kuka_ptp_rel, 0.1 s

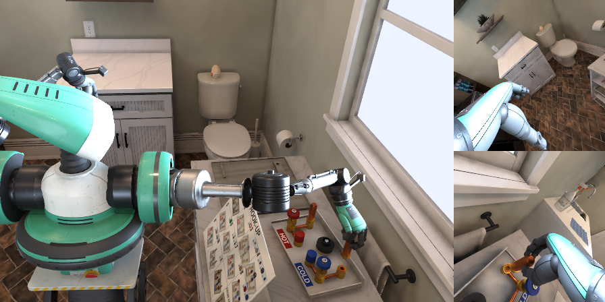R joints 62 116 -88 72 76 -83 113, 47 -807 986, 0 1 -100, -89 -46 0, 17, tips 15 32 123, 23 65 125, 5 63 124, -10 43 56, -22 41 51. L joints 94 32 -56 104 62 -108 59, 491 82 1236, 0 0 -100, -100 0 0, 96, tips 15 12 123, 21 -106 124, 4 -106 125, -13 -107 122, -28 -104 102. Torso joints 307. Base. Camera -760 -317 1884, 83 -7 -56, -6 -100 4

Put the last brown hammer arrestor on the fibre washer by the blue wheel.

R: PTP_REL {A1 -0.06, A2 -0.18, A3 0.13, A4 -0.07, A5 -0.07, A6 -0.15, A7 0.07}
R: GRIP(1.9)
L: PTP_REL {A1 -0.04, A2 -0.06, A3 -0.09, A4 -0.30, A5 -0.08, A6 0.17, A7 -0.19}
